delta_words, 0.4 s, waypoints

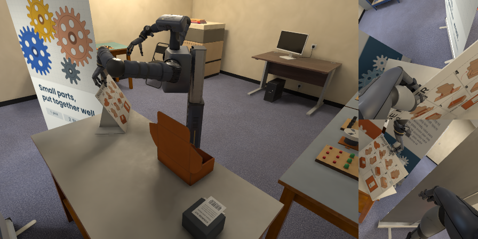R -344 392 1765, -11 99 -9, -79 -14 -60, 96, tips 15 -12 123, 21 106 124, 4 106 126, -12 107 121, -28 101 104. L -486 508 1342, 34 94 1, 94 -34 2, 0, tips 16 -39 124, 21 -51 126, 4 -51 125, -12 -51 122, -27 -51 110. Base. Camera 1559, 1 49 87, 100 -3 0

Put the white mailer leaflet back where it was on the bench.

R right 1 up 1t500500500i500499501m500499500r500499500l499503499 L right 23 up 12 tipnear 1 tipleft 5t503468484i498520491m501506497r500503498l502503499 B500500500
